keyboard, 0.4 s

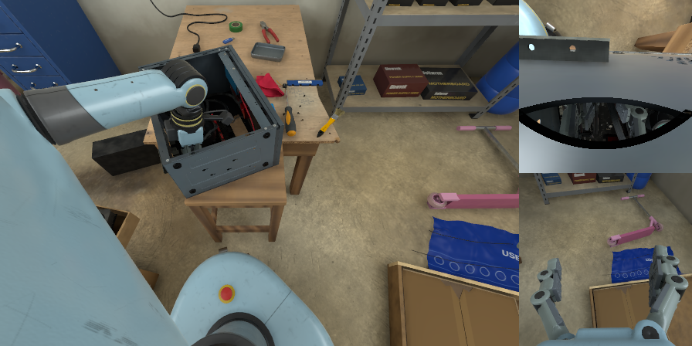R 505 365 63, 43 52 74, 90 -21 -38, 104. L -184 488 328, -20 98 -8, -39 -1 92, 10. Camera 979, 0 86 51, 100 0 0

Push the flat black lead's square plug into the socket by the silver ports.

L> a1 f1 s1 x1
